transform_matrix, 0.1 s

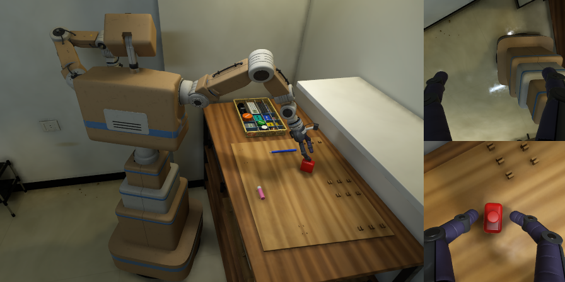R 31 -782 107, -14 -54 -83, -97 25 0, 43, tips 0 -30 146, 0 29 147. L 306 270 165, 0 0 -100, 0 -100 0, 126, tips 0 75 146, 0 -74 147. Base. Camera -973 -532 882, 78 15 -60, 20 -98 1
right matrix: -0.206 -0.969 -0.140 0.031 -0.802 0.249 -0.543 -0.782 0.561 0.000 -0.828 0.107; gripper: 0.043; thumb: 0.000 -0.030 0.146; index: 0.000 0.029 0.147
left matrix: 1.000 0.003 -0.003 0.306 0.003 -1.000 -0.001 0.270 -0.003 0.001 -1.000 0.165; gripper: 0.126; thumb: 0.000 0.075 0.146; index: 0.000 -0.074 0.147
base: 0.000 0.000 0.000

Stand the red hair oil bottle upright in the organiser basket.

right matrix: -0.207 -0.968 -0.139 0.032 -0.800 0.249 -0.546 -0.782 0.563 -0.002 -0.826 0.102; gripper: 0.041; thumb: 0.000 -0.028 0.146; index: 0.000 0.026 0.147
